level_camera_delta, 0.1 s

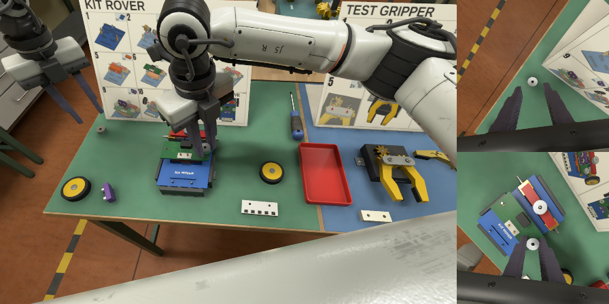R -53 388 276, 0 100 0, 76 0 65, 23. L -360 391 387, 0 100 0, 75 0 66, 43. Base. Head -11 56. Camera 471, 0 83 56, 100 0 0

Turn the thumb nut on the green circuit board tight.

R500502500500553500477 L500500500 B500500500
